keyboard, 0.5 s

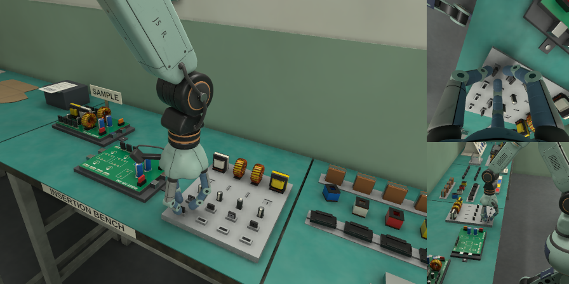R -40 409 464, 0 100 0, 47 0 89, 21, tips 0 -19 146, 16 9 147, -16 9 147. Base. Camera 432, 3 48 88, 100 -6 0

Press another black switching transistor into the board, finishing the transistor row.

> a1 f1 x10 thumb 0 4 0 index -5 -3 0 middle 5 -2 0
